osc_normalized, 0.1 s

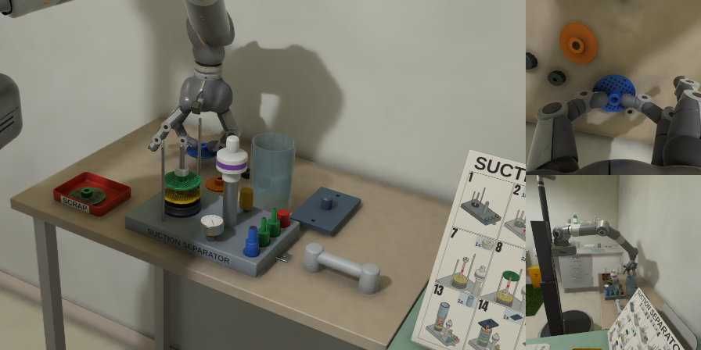R 690 -202 45, 0 3 -100, -2 100 3, 18, tips 0 -20 157, 30 106 171, 0 21 160, -30 108 169. Base. Camera -741 -644 782, 86 18 -47, 24 -97 6

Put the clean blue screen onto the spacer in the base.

[-0.041, -0.006, 0.145, -0.002, -0.003, 0.026, 0.96, 0.000, 0.000, 0.000, 0.000, -0.008, 0.004, 0.000, 0.000, 0.000, 0.000, -0.011, 0.006, 0.000, 0.000, 0.000]
